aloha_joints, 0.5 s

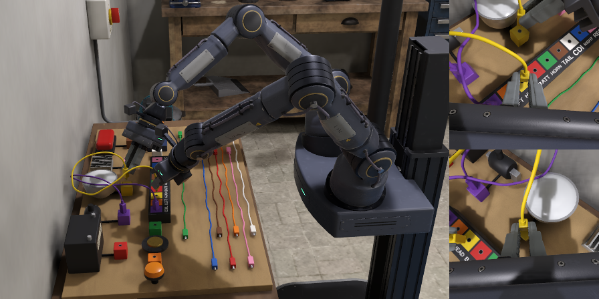R joints -19 54 -4 74 9 23 -39, 661 43 92, 46 45 -77, 70 -71 0, 12. L joints 13 36 18 99 -1 19 -51, 581 123 92, 46 -46 -76, -71 -71 0, 12. Torso joints 505. Camera 539 1444 913, -9 -87 -48, -100 10 0
[0.235, 0.624, 0.316, 1.734, -0.016, 0.328, -0.882, 0.11, -0.338, 0.946, -0.065, 1.288, 0.163, 0.404, -0.684, 0.11, 0.505]

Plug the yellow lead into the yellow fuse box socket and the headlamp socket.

[0.234, 0.623, 0.315, 1.733, -0.017, 0.330, -0.882, 0.00, -0.341, 0.948, -0.066, 1.286, 0.162, 0.405, -0.682, 0.00, 0.505]
